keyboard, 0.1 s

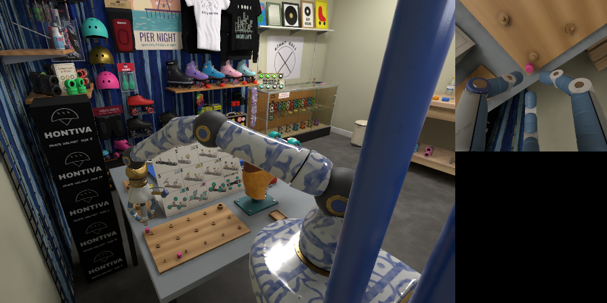R -306 588 717, 0 100 0, -58 0 -81, 27, tips 0 -21 146, 18 11 147, -19 11 146. Base. Camera 1424, 0 40 92, 100 0 0

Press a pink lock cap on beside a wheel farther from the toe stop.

-
